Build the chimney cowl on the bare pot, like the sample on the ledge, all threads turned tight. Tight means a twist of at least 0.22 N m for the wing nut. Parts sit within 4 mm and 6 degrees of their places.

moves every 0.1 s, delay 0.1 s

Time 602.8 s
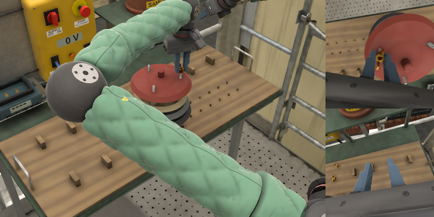C541 R541673585457571555578500562031e691623561 L519684513500600500405500468017e466615398

hold
hold
L500500499
L500501499
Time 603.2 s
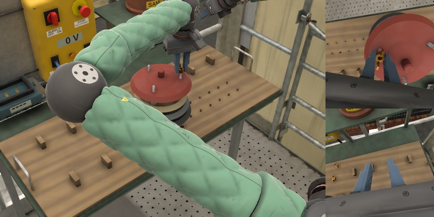C541 R541673585456571555578500562031e692623561 L519684513500600500405500468017e466615398

L500502498
L500504498
L500505498500500499500
L500504498
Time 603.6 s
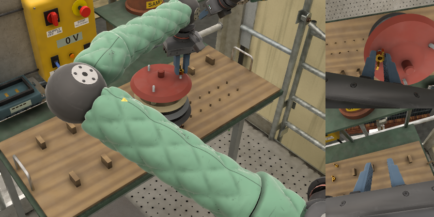C541 R541673585456571555578500562031e692623561 L519686513500600500405500468017e466616398

L500504499500500500500
L500504499
L500504498
L500503498
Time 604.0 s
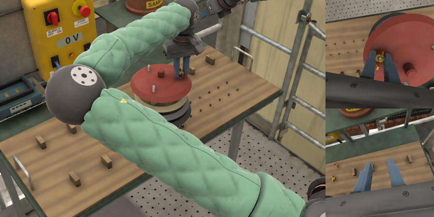C541 R541673585456571555578500562031e692623561 L519688513500600500405500468017e465617399

hold
hold
L500499498
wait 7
L500499498500500500529
hold
hold
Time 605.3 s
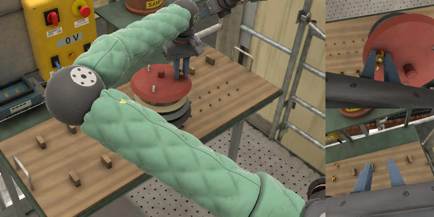C541 R541673585456571555578500562031e692623561 L519689513500600500405500468017e465618399

hold
hold
hold
R499500498 L501498501
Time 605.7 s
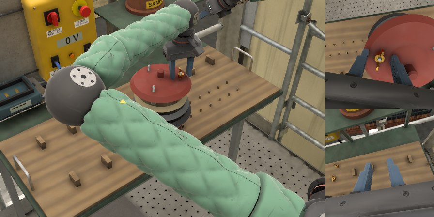C541 R541673585456571555578500562031e691623561 L519689512500600500405500468046e465618399

R491505496500498500500 L505494512
R481512494500495500500 L510491523
R469521492500492500500 L515494521500498500500
R460529490499490500503e461512507 L517498511500496500500e510499521
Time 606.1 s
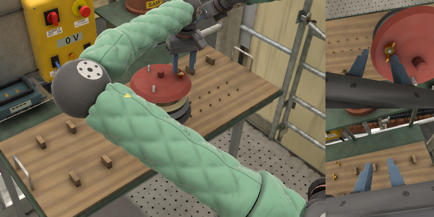C541 R536677584454571553575500566031e688624561 L522687519500600500406500467046e467617404

R456530487499489499500e456512506 L516499501500496500500e507498513
R454529485500489499500e454515506 L515498493501496500500e504499507
R455528486500489500500e454518505 L514497483501496500500e499500498
R455528487499489500500e455519503 L512498476500495500500e496500492
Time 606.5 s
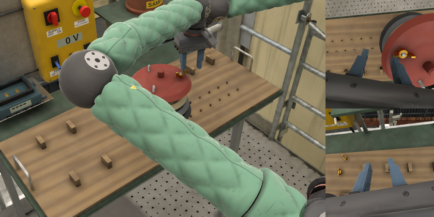C541 R517691579447572544564500577034e672629564 L528687519500600500408500462046e470615408

R454528486499488499500e453520502 L507498476500495499500e495501490
R454527486500488499500e452521500 L498499481500495499500
R453528486500489499500e450522498 L489499486500496500500
R452528487500489500500e451525497 L484499490500496500500
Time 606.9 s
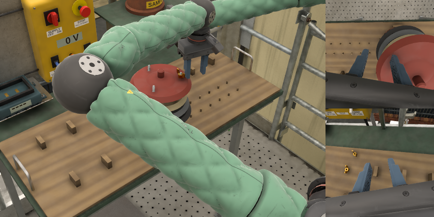C541 R497703574442574534550500586034e655635564 L530687511500600500411500455046e469613403

R453527487500489500500e451525495 L482498496500495500500
R454527486499489499500e451527493 L483498502499495500500
R455526486499489499500e451528491 L485498513499496500500
R456527487500489500500 L486499522500496500500
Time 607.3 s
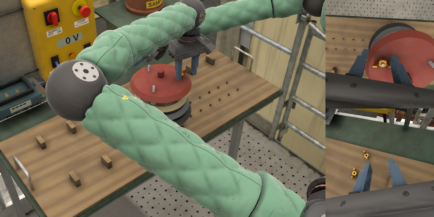C541 R477716569438575523536500593034e636643562 L523687511500600500414500450045e467614399

R456530487500488500500 L492499524501496500500
R460533489500489499500 L500499518500496500500
R467537490500489499500 L509498514500495501500
R475538491500490500500 L515498511501495501500
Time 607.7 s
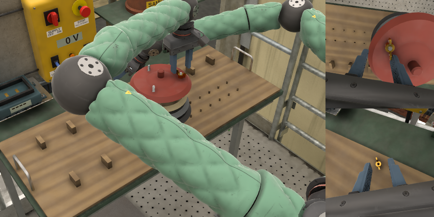C541 R460728564437576514521500598034e618655557 L519687519501600499417500445046e468615404

R486534495500493500500 L518498506501496500500e508500517
R495526497500495500500 L518498500500496500500
R500512499 L519498489500496500500
L519498480500496500500
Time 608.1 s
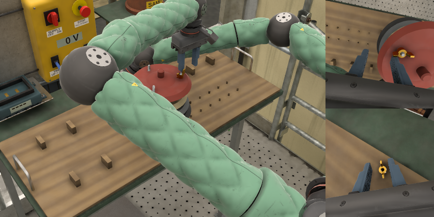C541 R452744562436577506509500600034e610668554 L526687521500600500421500439046e472613409

L512498479500495500500
L503498483500495500500
L494499486500495500500e495503492
L487500488500496500500e494504490
